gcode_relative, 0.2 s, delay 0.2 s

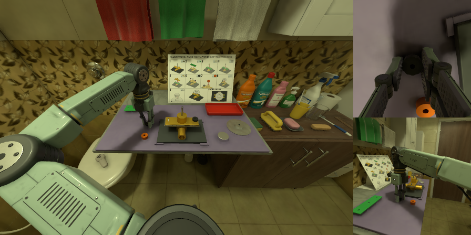R 668 185 35, 0 0 -100, -20 -98 0, 25. Base. Camera 241 6 439, 76 6 -65, 7 -100 0

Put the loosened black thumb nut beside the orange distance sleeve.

G91 G1 X0.0 Y0.0 Z0.0 A0.0 B0.0 C0.0 S38.9
